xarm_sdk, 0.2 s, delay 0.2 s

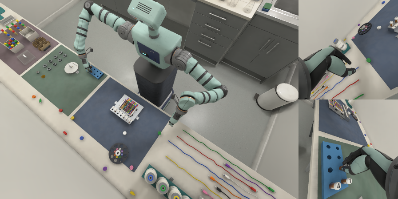R 395 -422 50, 0 0 -100, 70 71 0, 5, tips 13 29 105, 20 44 105, 5 50 106. L 402 398 191, 0 0 -100, -100 -9 0, 7, tips 13 -25 104, 13 -53 106, 6 -37 62. Base. Camera 629 411 1012, -30 -24 -92, -59 81 -2
right.set_servo_cartesian([394.9, -421.7, 50.3, -179.9, -0.1, 135.4])
right.set_gripper_position(55)
right.move_thumb(13.1, 29.2, 104.7)
right.move_index(19.7, 44.3, 104.7)
right.move_middle(5.1, 49.8, 106.5)
left.set_servo_cartesian([402.5, 397.5, 191.3, -179.9, -0.2, -85.1])
left.set_gripper_position(77)
left.move_thumb(12.6, -25.2, 104.3)
left.move_index(12.7, -53.4, 105.5)
left.move_middle(5.6, -36.7, 62.5)
base.move(0.0, 0.0, 0.0)

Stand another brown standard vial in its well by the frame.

right.set_servo_cartesian([395.1, -421.7, 56.0, -179.8, -0.1, 135.4])
right.set_gripper_position(0)
right.move_thumb(12.9, 34.9, 103.2)
right.move_index(19.5, 44.3, 104.3)
right.move_middle(4.9, 45.4, 105.0)
left.set_servo_cartesian([402.4, 397.6, 191.3, -179.9, -0.2, -85.1])
left.set_gripper_position(78)
left.move_index(12.4, -53.3, 105.5)
left.move_middle(5.6, -36.8, 62.6)
base.move(0.0, 0.1, 0.0)
